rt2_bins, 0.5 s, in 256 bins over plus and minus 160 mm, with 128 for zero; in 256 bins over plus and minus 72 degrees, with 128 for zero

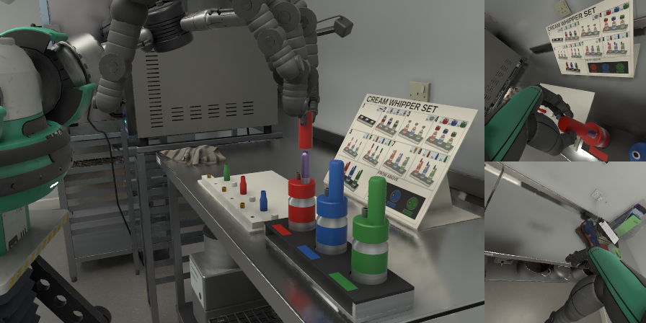R 339 -404 397, -1 0 -100, 98 -19 -1, 96, tips 15 -12 123, 21 106 124, 4 106 125, -13 107 122, -28 104 102. L 526 222 279, 0 0 -100, -42 -91 0, 18, tips 15 -28 124, 24 -61 125, 7 -62 125, -10 -43 56, -22 -42 51. Base. Camera 351 -692 426, 5 97 -25, 100 -6 -3

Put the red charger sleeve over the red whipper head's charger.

0 128 128 128 128 128 128 0 128 128 128 128 128 128 128 128 128 128 128 128 128 128 128 128 128 98 128 128 128 245 128 128 128 128 128 128 128 128 128 128 128 128 128 128 128 128 128 128
